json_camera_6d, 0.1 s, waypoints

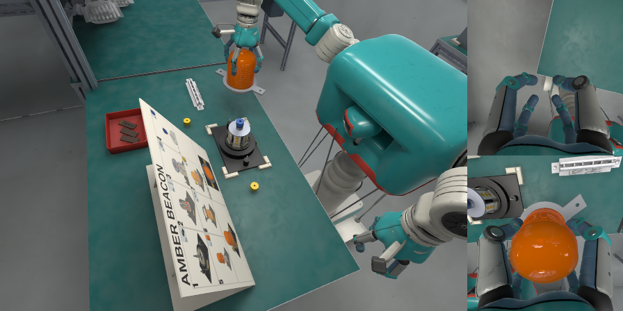R 27 -296 778, -8 59 80, 49 -68 55, 87, tips 0 -52 124, 50 0 123, 0 48 123, -50 0 123. L 275 185 468, -6 59 80, -98 -18 6, 36, tips 0 25 123, 25 0 123, 0 -25 123, -25 0 123. Camera 1398, 7 -59 -81
{"right": {"position": [0.027, -0.296, 0.778], "rotation": [-0.869, -0.436, 0.234, 0.489, -0.681, 0.545], "gripper": 0.087, "thumb": [0.000, -0.052, 0.124], "index": [0.050, 0.000, 0.123], "middle": [0.000, 0.048, 0.123], "ring": [-0.050, 0.000, 0.123]}, "left": {"position": [0.275, 0.185, 0.468], "rotation": [-0.179, 0.786, -0.591, -0.982, -0.182, 0.055], "gripper": 0.036, "thumb": [0.000, 0.025, 0.123], "index": [0.025, 0.000, 0.123], "middle": [0.000, -0.025, 0.123], "ring": [-0.025, 0.000, 0.123]}}

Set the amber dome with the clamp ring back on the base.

{"right": {"position": [0.029, -0.212, 0.680], "rotation": [-0.592, -0.681, 0.431, 0.802, -0.444, 0.401], "gripper": 0.072, "thumb": [0.000, -0.044, 0.124], "index": [0.031, 0.000, 0.121], "middle": [0.000, 0.031, 0.121], "ring": [-0.032, 0.000, 0.121]}, "left": {"position": [0.274, 0.185, 0.468], "rotation": [-0.179, 0.787, -0.591, -0.982, -0.182, 0.055], "gripper": 0.036, "thumb": [0.000, 0.025, 0.123], "index": [0.025, 0.000, 0.123], "middle": [0.000, -0.025, 0.123], "ring": [-0.025, 0.000, 0.123]}}
